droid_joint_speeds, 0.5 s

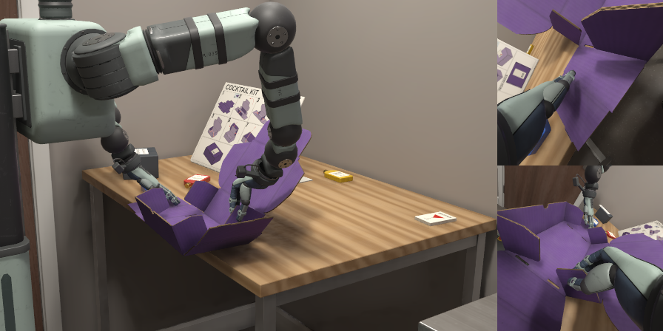R joints 110 24 12 102 -19 -24 -90, 396 -125 831, -21 6 -98, 11 99 4, 7, tips 13 29 105, 17 49 105, 4 49 105, -11 47 102. L joints 89 59 33 128 7 46 -72, 328 229 763, -14 5 -99, -96 25 15, 26, tips 46 -87 62, 23 -120 81, 3 -131 83, -15 -122 82. Torso joints 760. Base. Camera -357 -1296 1307, 54 81 -25, 83 -55 1

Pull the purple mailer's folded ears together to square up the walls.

[0.05, 0.04, -0.10, 0.30, -0.05, 0.43, -0.31, 1.00, 0.003, 0.027, -0.010, -0.001, -0.015, -0.006, 0.000, -0.008, -0.003, 0.001, -0.008, -0.002, 0.00, 0.00, 0.00, 0.00, 0.00, 0.00, 0.00, 0.72, 0.000, 0.000, 0.000, 0.000, 0.000, 0.000, 0.002, 0.000, 0.001, 0.000, 0.000, 0.000, 0.000, 0.000, 0.000, 0.000]
